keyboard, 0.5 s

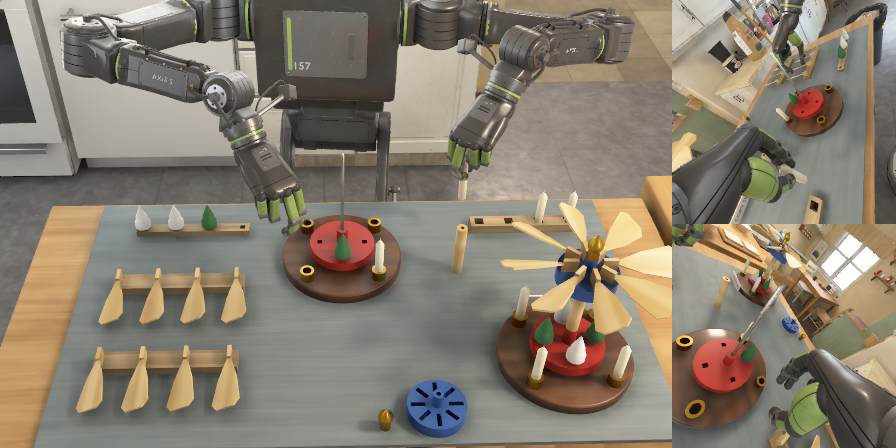R -87 874 1005, 1 100 -5, 63 -5 -77, 32, tips 15 23 124, 24 70 125, 6 70 125, -10 40 66, -22 39 60. L 226 854 1118, 0 100 1, 69 0 72, 5, tips 15 -36 124, 25 -56 126, 6 -58 125, -9 -40 58, -21 -40 53. Base. Camera 1008, 0 66 75, 100 0 0

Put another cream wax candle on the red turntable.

R> a120 f10 w56 i2 e15 L> a117 r1 s14 x5 ring -1 -1 -1 little 0 -1 -1
